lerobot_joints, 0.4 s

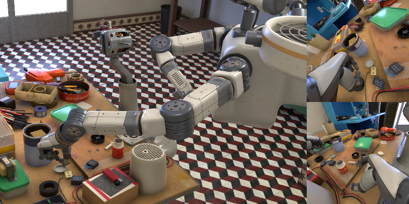R joints 79 -8 -121 117 -164 100 -1, 331 144 68, 34 62 -71, 90 -44 4, 59, tips 15 10 124, 24 83 125, 6 83 125, -10 40 66, -21 39 59. L joints 74 63 -85 65 109 -47 -35, 535 357 68, -2 -2 -100, -88 47 1, 0, tips 18 -36 104, 19 -55 106, 6 -44 73, -9 -40 65, -21 -39 59. Torso joints 361. Camera 151 1304 826, 11 -88 -47, -98 -17 9
{"right_j1.pos": 78.7, "right_j2.pos": -8.3, "right_j3.pos": -121.4, "right_j4.pos": 116.9, "right_j5.pos": -164.2, "right_j6.pos": 100.0, "right_j7.pos": -1.1, "right_grip.pos": 61, "right_thumb_x.pos": 15.1, "right_thumb_y.pos": 9.8, "right_thumb_z.pos": 124.1, "right_index_x.pos": 23.7, "right_index_y.pos": 83.4, "right_index_z.pos": 125.4, "right_middle_x.pos": 5.9, "right_middle_y.pos": 83.5, "right_middle_z.pos": 125.1, "right_ring_x.pos": -10.2, "right_ring_y.pos": 40.0, "right_ring_z.pos": 66.0, "right_little_x.pos": -21.3, "right_little_y.pos": 39.5, "right_little_z.pos": 59.1, "left_j1.pos": 74.3, "left_j2.pos": 62.5, "left_j3.pos": -85.1, "left_j4.pos": 65.4, "left_j5.pos": 108.8, "left_j6.pos": -47.5, "left_j7.pos": -35.1, "left_grip.pos": 0, "left_thumb_x.pos": 17.8, "left_thumb_y.pos": -36.2, "left_thumb_z.pos": 104.3, "left_index_x.pos": 18.9, "left_index_y.pos": -55.3, "left_index_z.pos": 106.2, "left_middle_x.pos": 6.3, "left_middle_y.pos": -43.7, "left_middle_z.pos": 72.8, "left_ring_x.pos": -9.4, "left_ring_y.pos": -40.0, "left_ring_z.pos": 65.0, "left_little_x.pos": -20.9, "left_little_y.pos": -39.1, "left_little_z.pos": 58.6, "t1.pos": 361.2}

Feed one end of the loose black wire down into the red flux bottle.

{"right_j1.pos": 78.7, "right_j2.pos": -8.3, "right_j3.pos": -121.4, "right_j4.pos": 116.9, "right_j5.pos": -164.2, "right_j6.pos": 100.0, "right_j7.pos": -1.1, "right_grip.pos": 61, "right_thumb_x.pos": 15.2, "right_thumb_y.pos": 9.9, "right_thumb_z.pos": 124.2, "right_index_x.pos": 23.8, "right_index_y.pos": 83.2, "right_index_z.pos": 125.4, "right_middle_x.pos": 5.9, "right_middle_y.pos": 83.3, "right_middle_z.pos": 125.0, "right_ring_x.pos": -10.2, "right_ring_y.pos": 39.9, "right_ring_z.pos": 66.0, "right_little_x.pos": -21.1, "right_little_y.pos": 39.8, "right_little_z.pos": 58.6, "left_j1.pos": 73.5, "left_j2.pos": 62.0, "left_j3.pos": -84.9, "left_j4.pos": 64.5, "left_j5.pos": 108.9, "left_j6.pos": -46.7, "left_j7.pos": -35.9, "left_grip.pos": 2, "left_thumb_x.pos": 17.6, "left_thumb_y.pos": -33.9, "left_thumb_z.pos": 105.9, "left_index_x.pos": 18.2, "left_index_y.pos": -59.8, "left_index_z.pos": 108.1, "left_middle_x.pos": 6.3, "left_middle_y.pos": -43.8, "left_middle_z.pos": 74.3, "left_ring_x.pos": -9.5, "left_ring_y.pos": -40.1, "left_ring_z.pos": 65.9, "left_little_x.pos": -20.8, "left_little_y.pos": -39.1, "left_little_z.pos": 59.7, "t1.pos": 361.1}
